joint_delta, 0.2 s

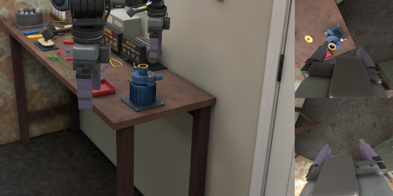R joints -34 98 15 101 -69 3 105, 363 -552 1175, 0 0 -100, 0 -100 0, 94. L joints 11 -2 -21 93 9 -104 9, 469 103 1054, 0 0 -100, -6 -100 0, 94. Torso joints 769. Base. Camera 557 -1520 1622, -6 90 -42, 100 8 1

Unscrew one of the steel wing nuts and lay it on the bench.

L442506574527409530436500 B500500500
